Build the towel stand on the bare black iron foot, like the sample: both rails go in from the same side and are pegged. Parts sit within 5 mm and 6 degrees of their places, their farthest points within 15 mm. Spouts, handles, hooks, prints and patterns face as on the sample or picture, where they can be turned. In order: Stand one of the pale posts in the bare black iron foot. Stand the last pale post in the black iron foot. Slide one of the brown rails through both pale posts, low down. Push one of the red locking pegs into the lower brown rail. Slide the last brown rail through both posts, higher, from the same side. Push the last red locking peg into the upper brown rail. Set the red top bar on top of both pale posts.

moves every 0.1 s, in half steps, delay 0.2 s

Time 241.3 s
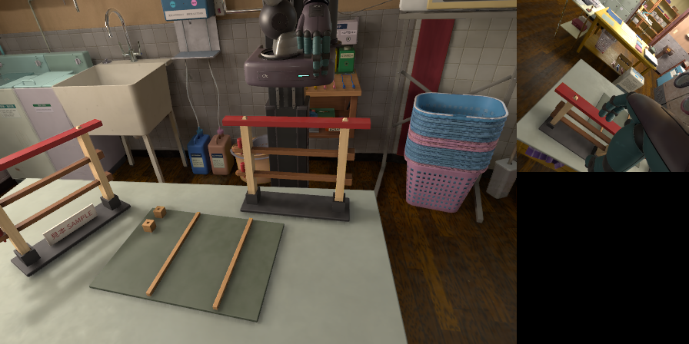C533 R534553444500600500482500402063t515508624i524585625m506586626r490540566l478539559e474458518

done
